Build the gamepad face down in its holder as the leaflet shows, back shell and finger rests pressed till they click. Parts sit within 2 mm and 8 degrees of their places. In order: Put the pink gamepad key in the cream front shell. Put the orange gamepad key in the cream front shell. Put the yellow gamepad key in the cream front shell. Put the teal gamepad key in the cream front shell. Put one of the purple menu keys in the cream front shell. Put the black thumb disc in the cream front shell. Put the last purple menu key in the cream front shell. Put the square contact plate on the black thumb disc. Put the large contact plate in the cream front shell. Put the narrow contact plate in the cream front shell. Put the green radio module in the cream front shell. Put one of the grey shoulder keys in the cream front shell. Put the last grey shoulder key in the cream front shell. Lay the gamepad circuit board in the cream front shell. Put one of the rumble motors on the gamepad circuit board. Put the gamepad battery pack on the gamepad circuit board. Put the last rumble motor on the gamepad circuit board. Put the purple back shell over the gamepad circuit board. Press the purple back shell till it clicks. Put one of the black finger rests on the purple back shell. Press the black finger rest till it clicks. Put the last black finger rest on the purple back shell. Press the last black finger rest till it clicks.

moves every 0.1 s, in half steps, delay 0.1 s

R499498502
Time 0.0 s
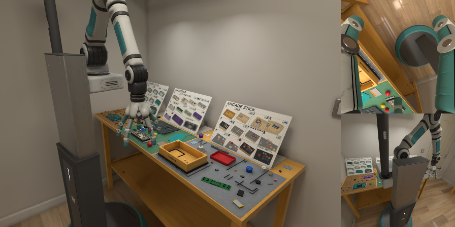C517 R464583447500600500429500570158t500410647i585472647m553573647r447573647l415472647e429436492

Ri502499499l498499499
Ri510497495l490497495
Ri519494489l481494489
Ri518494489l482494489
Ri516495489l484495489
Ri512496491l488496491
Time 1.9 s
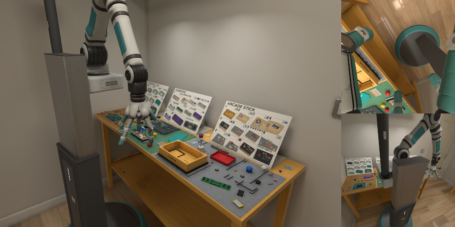C517 R464583447500600500429500570120t500429647i613463629m540554647r460554647l387463629e429436492

Rt500508500m493491500r507491500
Rt500508500m493491500r507491500
Rt500508500m493491500r507491500
Rt500508499m493491497r507491497
Rt500508499m493490493r507490493
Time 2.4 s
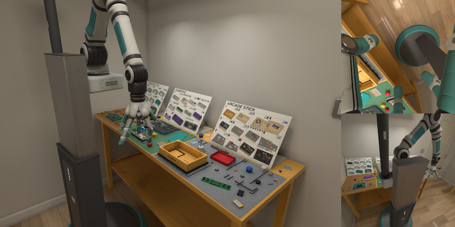C517 R464583447500600500429500570094t500439647i613463629m530542647r470542647l387463629e429436492

Rt500509500m493490490r507490490
Rt500510500m494491488r506491488
Rt500511496m494492492r506492492
Rt500512492m494492496r506492496
Rt500511490m494491499r506491499
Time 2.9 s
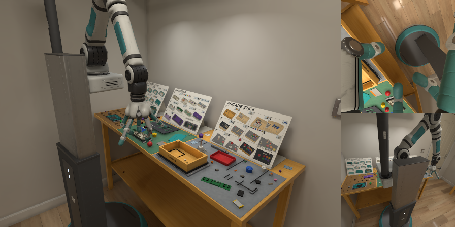C517 R464583447500600500429500570057t500455646i613463629m519526634r481526634l387463629e429436492

Rt500510490m494491499r506491499
Rt500510493m497495499r503495499
Rt500509497m497496500r503496500
Rt500508499m498497500r502497500
Rt500506500
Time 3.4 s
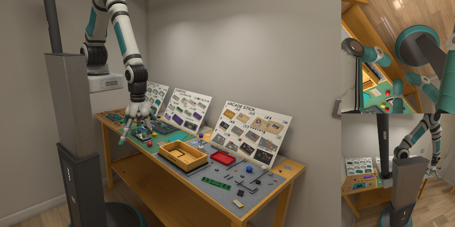C517 R464583447500600500429500570029t500472633i613463629m512516633r488516633l387463629e429436492

Rt500505500
Rt500505500m499499500r501499500
Rt500505500
Rt500502499m498498499r502498499
Rt500506496i497501503m496495496r504495496l503501503
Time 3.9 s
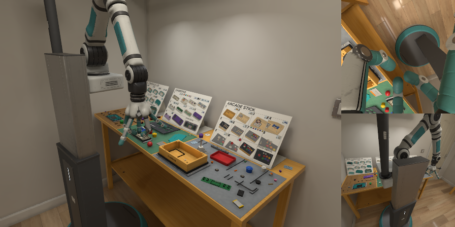C517 R464583447500600500429500570019t500481633i613463629m510514633r490514633l387463629e429436492

Rt500501500i500500499m500501500r500501500l500500499
Rm501502501r499502501
hold
Ri504499496l496499496
Ri504499496l496499496
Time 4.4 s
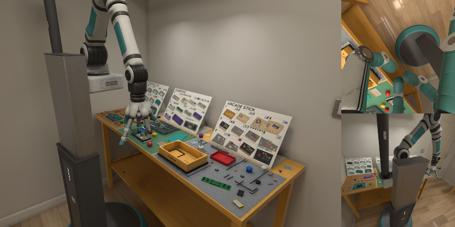C517 R464583447500600500429500570017t500483632i610464632m510514632r490514632l390464632e429436492

hold
hold
R498498506
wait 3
B500498500
B499494500
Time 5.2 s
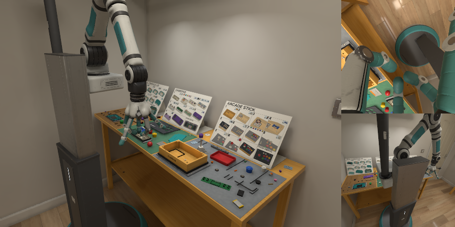C517 R464583448500600500429500570018t500483633i610464632m510514632r490514632l390464632e429436492

B498489500
B496483500
R503500499 B495477500
B494472500
B493468500
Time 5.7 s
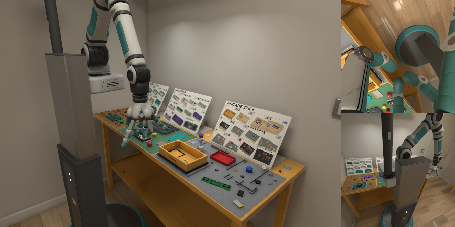C517 R468582442500600500429500570018t500483633i610464632m510514632r490514632l390464632e433436486

B492464500
B492459499
B491456499
B491453500
B490451500
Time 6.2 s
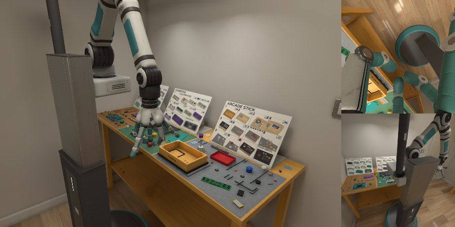C517 R479583424500600500429500570018t500483633i610464632m510514632r490514632l390464632e444436469

B490449500
B489448500
B489447500
B489447499
B489448499
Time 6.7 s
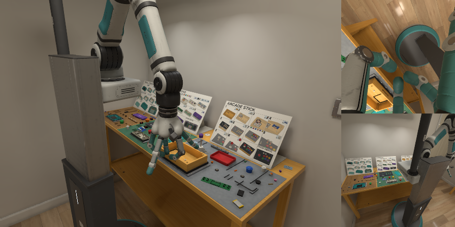C517 R495583400500600500429500570018t500483633i610464632m510514632r490514632l390464632e460436445

B490449500
B490451500
B490454500
B491457500
B492460500
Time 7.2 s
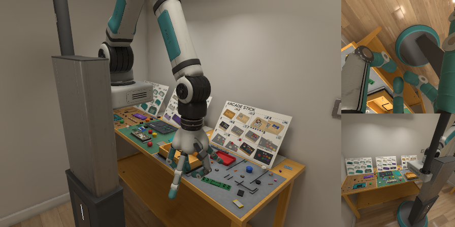C517 R511583377500600500429500570018t500483633i610464632m510514632r490514632l390464632e476436422

B493464499
B494469499
B495474500
B495479500
B496484500
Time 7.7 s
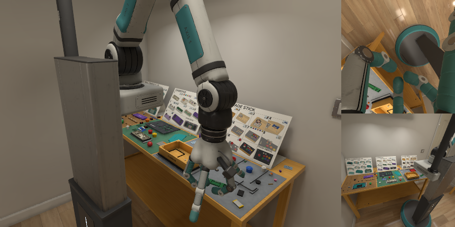C517 R521583361500600500429500570018t500483633i610464632m510514632r490514632l390464632e486435406

B498490500
hold
hold
hold
hold
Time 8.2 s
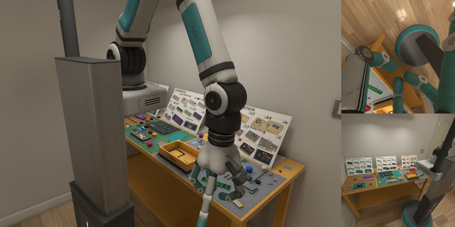C517 R524583357500600500429500570018t500483633i610464632m510514632r490514632l390464632e489435402

hold
hold
hold
hold
R511496515500496500500
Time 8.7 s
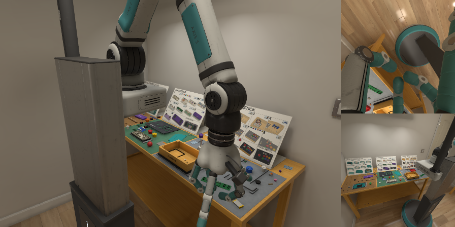C517 R524583357500600500429500570018t500483633i610464632m510514632r490514632l390464632e489436402

R525496529500492500500
R540500546500486500500
R554502560501480498500
R566504573500474500500
R572508579500470500500
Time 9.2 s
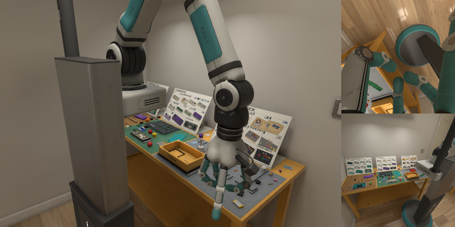C517 R531583364500600500423500564018t500483633i610464632m510514632r490514632l390464632e493435406

R574510580500466500500
R574512580501462498500
R574514580501458498500
R572514579501456498500
R573514578501456498500
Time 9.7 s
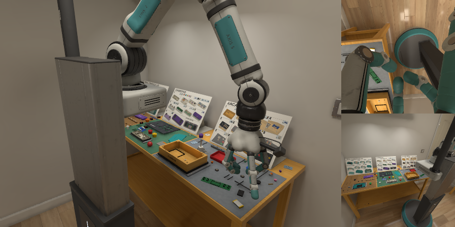C517 R553586387500600500406499533018t500483633i610464632m510514632r490514632l390464632e505438416

R572518579500454500500
R572520579500454500500
R570520579501454498500
R569522576501454498500
R569524576501454498500
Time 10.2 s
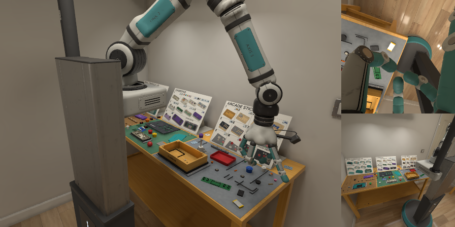C517 R573591408499600500401499490018t500483633i610464632m510514632r490514632l390464632e518445426

R569526576503456499500
R569530576503456499500
R570534574501458498500
R568536574501462498500
R566538573501464498500
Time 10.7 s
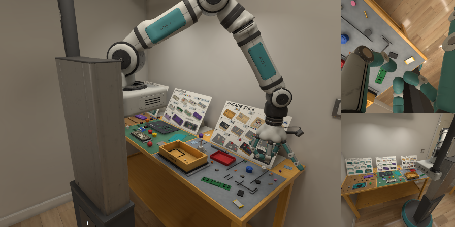C517 R593600429499600500414499450018t500483633i610464632m510514632r490514632l390464632e530458437

R565544570501466498500
R561550569501472498500
R556556565501476498500
R551564556501480498500
R542570546501484498500
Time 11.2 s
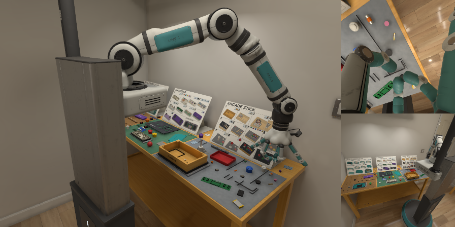C517 R612613449499600500432499426018t500483633i610464632m510514632r490514632l390464632e540478447

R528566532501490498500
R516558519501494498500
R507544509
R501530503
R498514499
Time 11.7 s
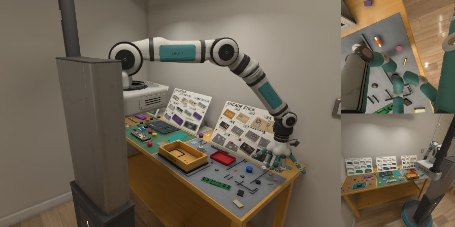C517 R619630457499600500439499420018t500483633i610464632m510514632r490514632l390464632e544500451

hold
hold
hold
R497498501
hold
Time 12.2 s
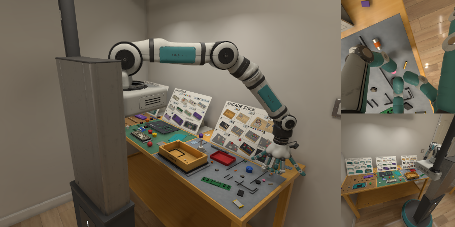C517 R619633457500600500439500421018t500483633i610464632m510514632r490514632l390464632e544501451

hold
R496492500500490500500
R492486499500476500500
R489486500500460500500
R489488500500448500500
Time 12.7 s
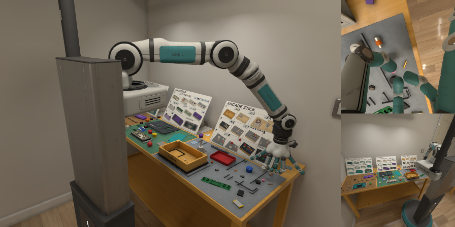C517 R619632457500600500446500416018t500483633i610464632m510514632r490514632l390464632e544500451

R487492501500440500500
R489492500501434498500
R489494500500430500500
R489496500500430500500
R489498502500430500500
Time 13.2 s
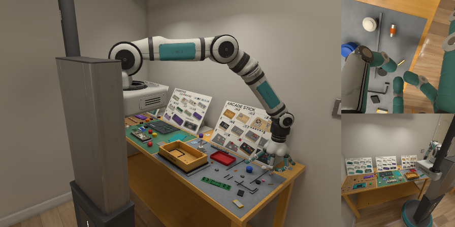C517 R617630457500600500501500400018t500483633i610464632m510514632r490514632l390464632e543496451

R489496500500430500500
R489496500500430500500
R489498500500430500500
R489502502500430500500
R489502502500432500500
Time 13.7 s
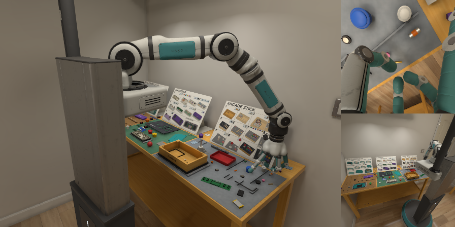C517 R614630457500600500563500422018t500483633i610464632m510514632r490514632l390464632e543494452

R487504499500434500500
R487508499500436500500
R489512500500444500500
R489516500500456500500
R491522501500470500500
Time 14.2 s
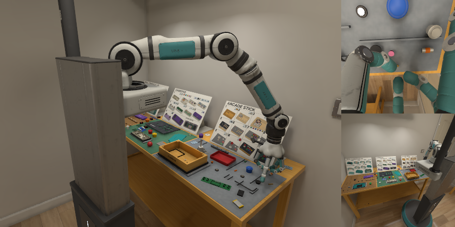C517 R612632457500600500596500472018t500483633i610464632m510514632r490514632l390464632e543494452

R493524502500484500500
R497514501501494498500
hold
R496498499500500500500
hold
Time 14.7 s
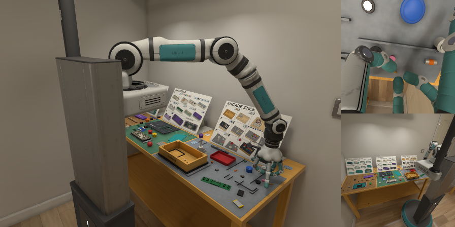C517 R611637457500600500599500487018t500483633i610464632m510514632r490514632l390464632e543498452

hold
R494500498500494500500
R489502496501488498500
R485506494501486498500
R487510495503486499500
R488516498502488501500
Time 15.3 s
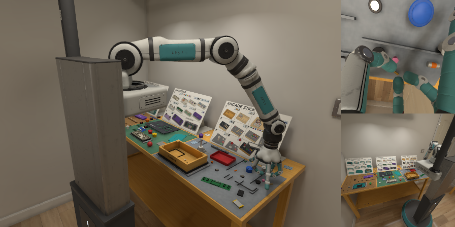C517 R609638457501600500600499494018t500483633i610464632m510514632r490514632l390464632e543497452

R492520499
R497520501500498500500
R497520501
R498514499
R498508499
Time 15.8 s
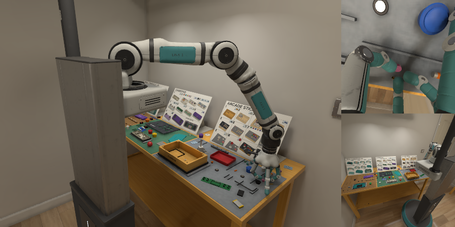C517 R608643456500600501600500500018t500483633i610464632m510514632r490514632l390464632e544502451

hold
R497500501
Rt500502500i503499497m499499500r501499500l497499497
Rt500505500m497496500r503496500
hold
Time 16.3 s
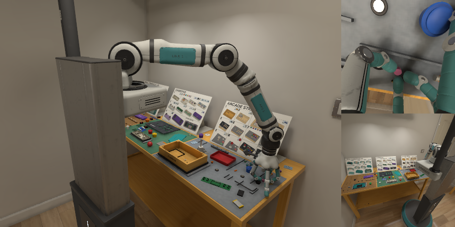C517 R608645456500600501600500500017t500483633i610464632m510514632r490514632l390464632e544503451

Rt500505500m497496500r503496500
Rt500505500m497496500r503496500
Rt500505500m497496500r503496500
Rt500501499m499499499r501499499
Rt500502497i501500499m498498497r502498497l499500499
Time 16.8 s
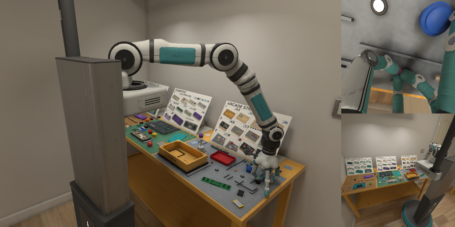C517 R608645456500600501600500500007t500489634i610464632m507509634r493509634l390464632e544503451

Ri499500501l501500501
R496496499i498500502m499498498l502500502
R496490499i498500501
R498484499
R498480499i499501501m498499499l501501501
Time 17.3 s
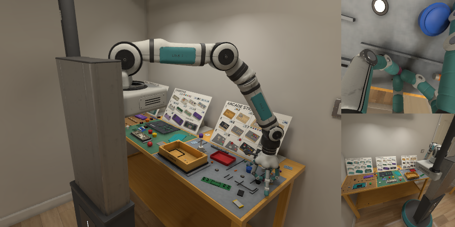C517 R608644456500600501600500500007t500489633i607465634m507509633r493509633l392465634e544502451

R497478501i496502503
R497476501
R497476501
R498480499
R498486499i498500501m499499499
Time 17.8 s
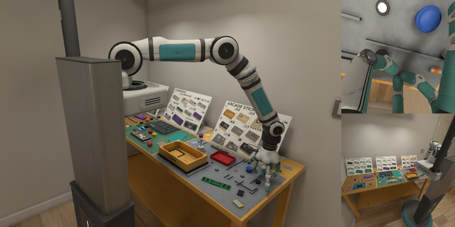C517 R608639456500600501600500500007t500489633i603467637m507510633r493510633l393466635e543497451

hold
hold
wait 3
R496498499
hold
hold
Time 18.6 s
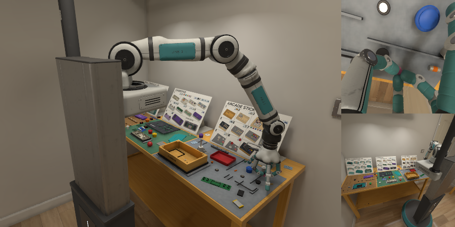C517 R608638456500600501600500500007t500489633i601467638m507510633r493510633l393466635e543496451

hold
R487484506500498500500
R475472516500496500500
R455468532499494497500
R434472548500490500500
R421476560500488500500
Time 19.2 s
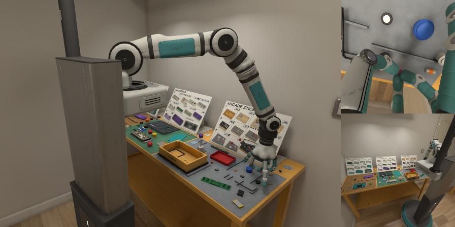C517 R604634459500600501600500502007t500489633i601467638m507510633r493510633l393466635e542489453

R413480563500486500500
R410482566500482500500
R409484568499480502500
R409488568499480502500
R410490566500480500500
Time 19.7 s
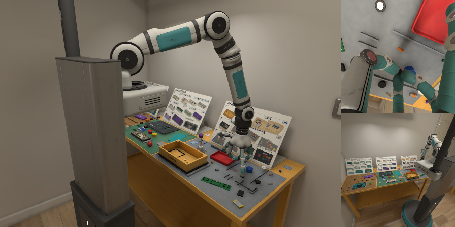C517 R580629477500600501598499517007t500489633i601467638m507510633r493510633l393466635e536474466

R410490566500478500500
R409492568502476501500
R409494568502476501500
R410494566500476500500
R410494566499474502500
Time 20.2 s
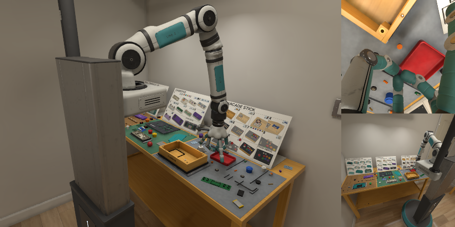C517 R555627496501600501593499538007t500489633i601467638m507510633r493510633l393466635e527467481

R410494566499474502500
R410494566502474501500
R410496566502472501500
R411498564500472500500
R410498566500474500500
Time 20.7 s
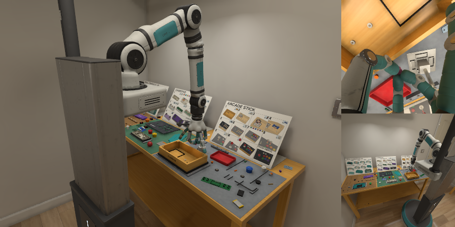C517 R531626515500600500580500560007t500489633i601467638m507510633r493510633l393466635e513464498

R410496566502474501500
R411498564501472503500
R411500564499472502500
R412500567500474500500
R412500567502474501500
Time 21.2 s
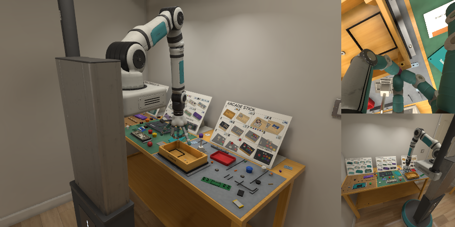C517 R506626533500600500562500578007t500489633i601467638m507510633r493510633l393466635e494464513

R413500565502474501500
R411500564499476502500
R411502564499476502500
R411504564502476501500
R413504565502478501500
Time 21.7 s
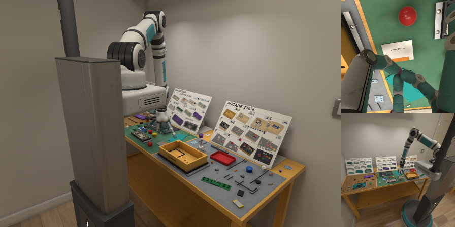C517 R482626552500600499542501591007t500489633i601467638m507510633r493510633l393466635e474466523

R413504565502480501500
R413504565502480501500
R413508565499480502500
R413510565499482502500
R419512559502486501500
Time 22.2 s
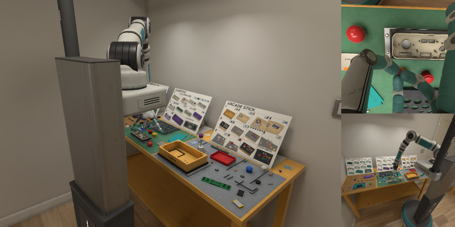C517 R457628571501600499523500597007t500489633i601467638m507510633r493510633l393466635e457473528

R429514552502488501500
R444516540502492501500
R459520529502494501500
R477524515
R492524503
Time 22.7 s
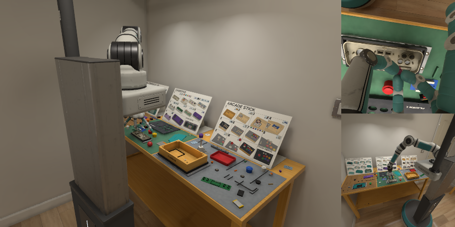C517 R440633584501600500513500599007t500489633i601467638m507510633r493510633l393466635e446484531

R499514497
hold
hold
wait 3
R503496497
hold
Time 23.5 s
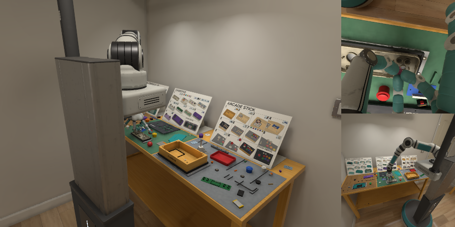C517 R439637585500600500512500599007t500489633i601467638m507510633r493510633l393466635e445487531

hold
hold
R505504498
R509508499
R510510502
R508510501
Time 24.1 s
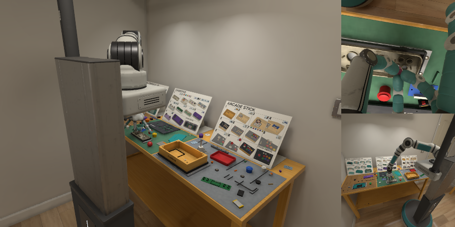C517 R440638585500600500512500599007t500489633i601467638m507510633r493510633l393466635e446488532

R507510498
R504506500
R501504498
R500504496
R500502496
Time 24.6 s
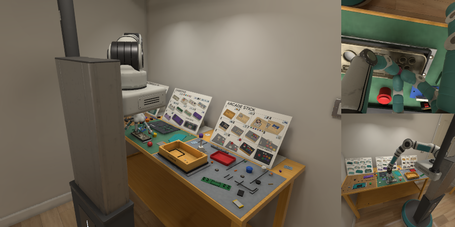C517 R441641586500600500512500599007t500489633i601467638m507510633r493510633l393466635e447491532

R501502498
hold
hold
R500498496
hold
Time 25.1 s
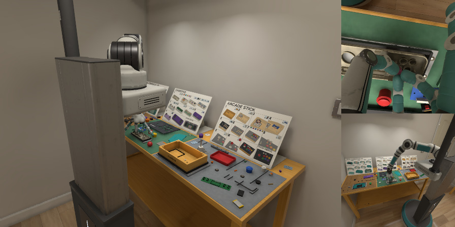C517 R441642586500600500512500599007t500489633i601467638m507510633r493510633l393466635e447492532

R499500497
hold
hold
R501498498
hold
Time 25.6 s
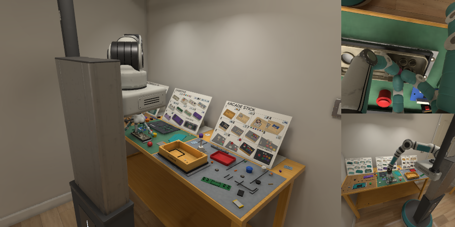C517 R441642586500600500512500599007t500489633i601467638m508510633r493510633l393466635e447492532

hold
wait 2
Rm499499499
Rt500501500m499500500r501499500
Rt500499500m500501500r500501500
Rm501501500r499501500
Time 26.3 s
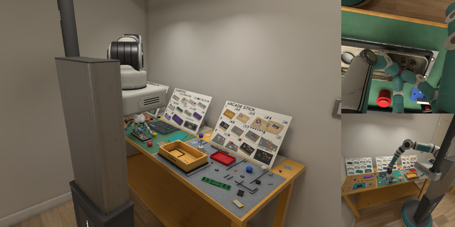C517 R441642586500600500512500599007t500489633i601467638m508510633r493510633l393466635e447492533

R500500496t500498500
Rt500497500i506498496m501502500r498502500l497499497
Rt500497500i508497494m501502499l496498496
Rt500497500r498502500
R501496498i504499497r499502500
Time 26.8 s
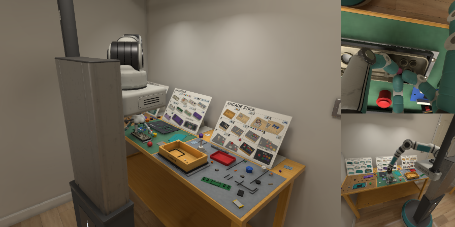C517 R441642586500600500512500599012t500486632i605465635m509512633r492511633l391465633e447492533

R501494498r499502500l499500499
R501490498i501500499r500501500
R499484497i502500498l499500499
R500480496r500499500l498500499
R500478496i503499497l498499499
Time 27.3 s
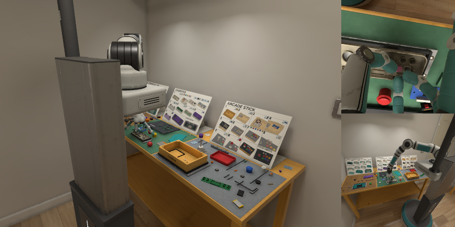C517 R441641586500600500512500599015t500484632i609464632m509512632r491513633l389464631e447491532

R501474498
R501474498
R501478498
R501486498l499500498
hold
